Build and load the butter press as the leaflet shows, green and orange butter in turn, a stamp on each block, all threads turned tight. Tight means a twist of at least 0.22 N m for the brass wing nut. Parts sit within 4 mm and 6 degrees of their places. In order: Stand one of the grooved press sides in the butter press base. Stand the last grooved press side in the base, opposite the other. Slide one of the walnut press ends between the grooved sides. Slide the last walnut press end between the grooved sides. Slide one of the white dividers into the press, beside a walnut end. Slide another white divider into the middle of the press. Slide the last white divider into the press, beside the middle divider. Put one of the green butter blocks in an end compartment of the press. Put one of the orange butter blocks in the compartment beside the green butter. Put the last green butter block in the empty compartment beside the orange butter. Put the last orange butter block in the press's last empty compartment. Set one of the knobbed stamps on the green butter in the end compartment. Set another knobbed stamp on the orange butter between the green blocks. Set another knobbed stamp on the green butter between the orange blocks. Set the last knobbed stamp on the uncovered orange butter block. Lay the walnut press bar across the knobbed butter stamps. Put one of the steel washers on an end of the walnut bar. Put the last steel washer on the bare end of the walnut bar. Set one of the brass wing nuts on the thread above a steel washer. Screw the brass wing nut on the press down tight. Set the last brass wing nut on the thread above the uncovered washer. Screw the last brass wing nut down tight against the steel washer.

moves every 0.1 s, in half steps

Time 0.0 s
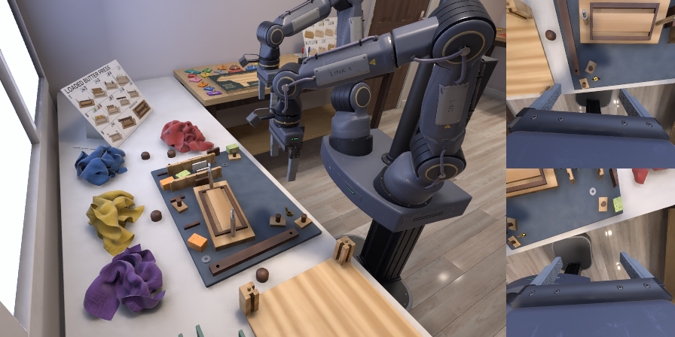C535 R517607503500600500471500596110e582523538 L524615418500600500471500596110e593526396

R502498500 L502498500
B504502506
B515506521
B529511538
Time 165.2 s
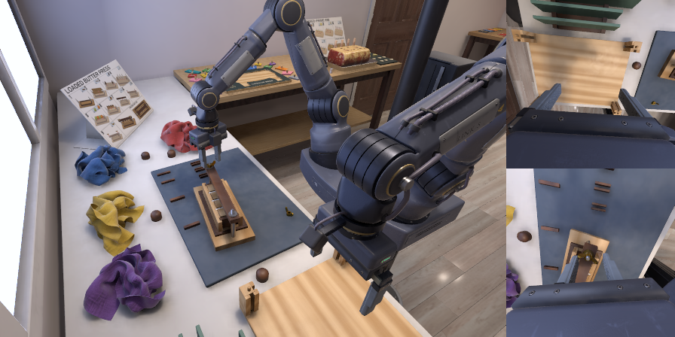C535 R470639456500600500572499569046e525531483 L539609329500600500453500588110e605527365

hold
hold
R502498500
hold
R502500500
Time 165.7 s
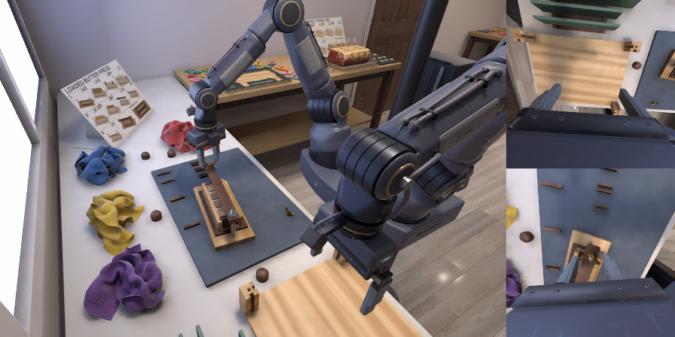C535 R469639456500600500572500570046e524531482 L539609329500600500453500588110e605527365

R501508502
R501514502500494500500
R502510500500458500500
R502502500500420500460
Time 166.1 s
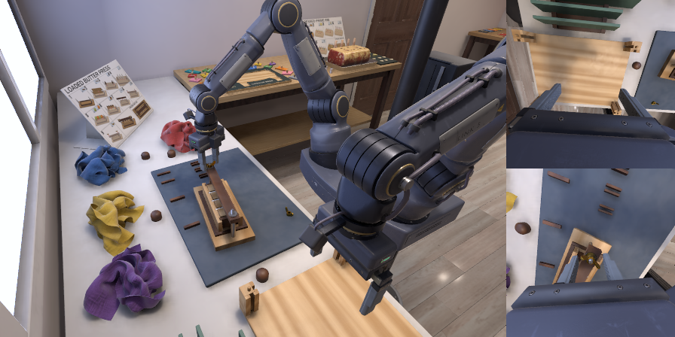C535 R469641456500600500554500584046e523532483 L539609329500600500453500588110e605527365

R501498502500406500460
R501498502500412500460
R502498500500442500460
R502498500500480500471
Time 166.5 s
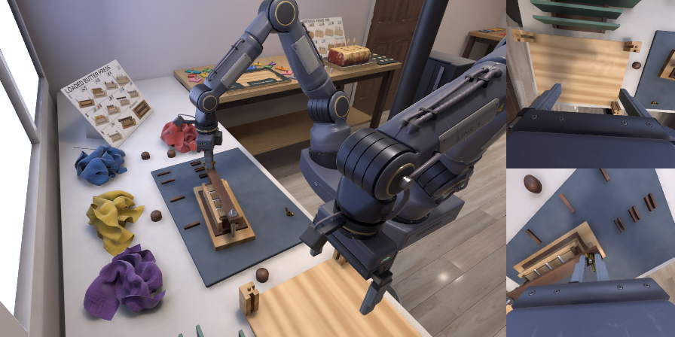C535 R469641456500600500505500600014e521532487 L539609329500600500453500588110e605527365

hold
hold
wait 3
R501500502500546500500
R501500502500592500500
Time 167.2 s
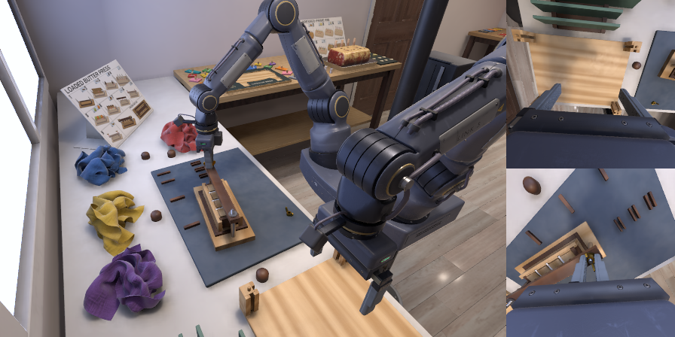C535 R469641456500600500518500598014e522532486 L539609329500600500453500588110e605527365

R501500502500608500500
R501500502500606500500
R501500502500586500500
R501500502502566500500e503500486
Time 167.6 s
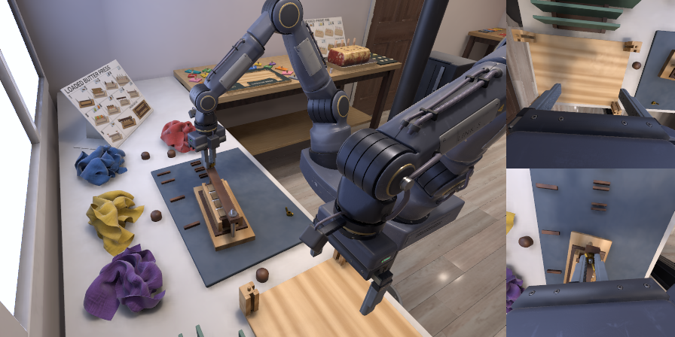C535 R469641456500600500580500559014e524531481 L539609329500600500453500588110e605527365

R501500502502556500500
R501500502500554500500
R501500502500554500500
R501500502500556500500
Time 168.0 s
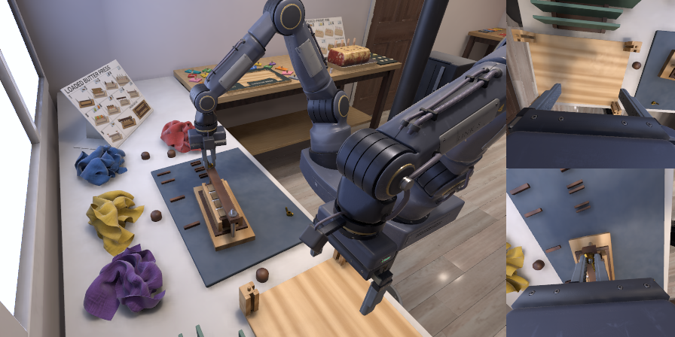C535 R469641456500600500598500521014e525531478 L539609329500600500453500588110e605527365

R501500502500558500500
R502500500502554500500
R502498500502540500500
R502498500500528500500
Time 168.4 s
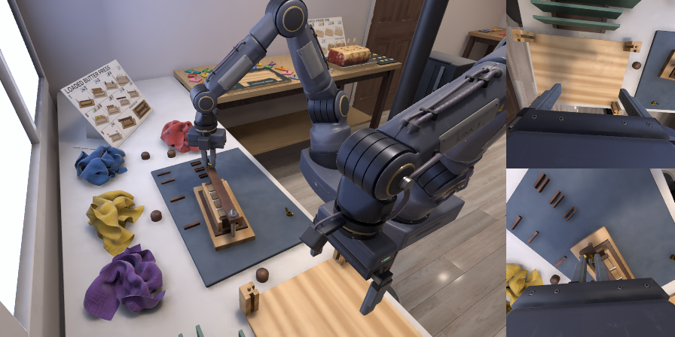C535 R469641456500600500599500485014e526531474 L539609329500600500453500588110e605527365

R502498500500498500500
hold
hold
hold
hold
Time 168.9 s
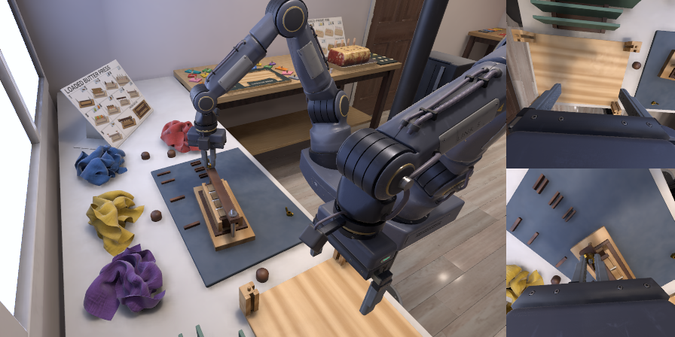C535 R469641456500600501599500485014e526531474 L539609329500600500453500588110e605527365

R502498500500500500518
hold
hold
hold
hold
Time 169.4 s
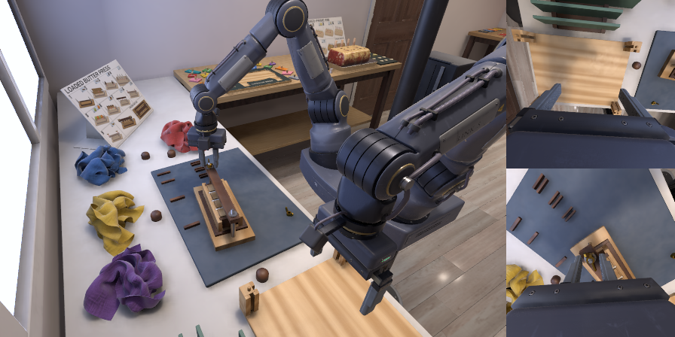C535 R469641456500600501599500485032e526531474 L539609329500600500453500588110e605527365

hold
hold
R501484502
R504466501
R525462491500492500500
